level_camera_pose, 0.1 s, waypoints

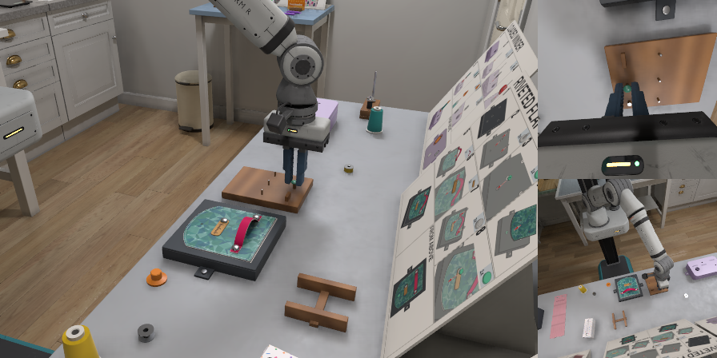R 56 432 772, 1 100 1, -93 0 36, 11. Camera 472, 1 49 87, 100 -2 0
R514608443501600501407500536011

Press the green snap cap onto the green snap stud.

R512603442501600501406500535006
